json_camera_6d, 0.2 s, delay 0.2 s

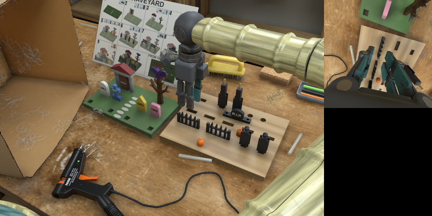R 82 -30 1005, 4 75 66, 53 -58 62, 29. Base. Camera 782, -4 -75 -66
{"arm": {"position": [0.082, -0.030, 1.005], "rotation": [-0.845, -0.333, 0.419, 0.534, -0.577, 0.618], "gripper": 0.029}, "base": [0.000, 0.000, 0.000]}

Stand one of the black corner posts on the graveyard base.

{"arm": {"position": [0.172, -0.004, 0.966], "rotation": [-0.859, -0.309, 0.409, 0.511, -0.582, 0.633], "gripper": 0.033}, "base": [0.000, 0.000, 0.000]}
